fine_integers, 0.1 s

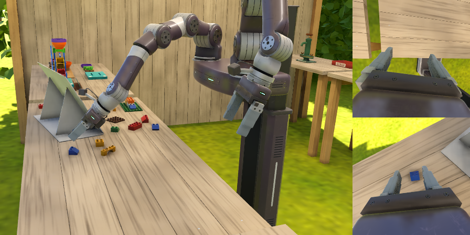R 658 13 82, 67 -20 -71, -28 -96 0, 56. L 262 497 244, 37 -13 -92, -10 -99 10, 94. Base. Camera 723 1342 543, -31 -90 -29, -95 32 3
65772,1279,8166,27822,-3928,11412,5626,26188,49655,24354,29622,-1194,5770,9400,0,0,0

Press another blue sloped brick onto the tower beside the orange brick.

66242,878,6670,27821,-3928,11409,5626,26174,49675,24343,29634,-1198,5771,9400,-2,0,0
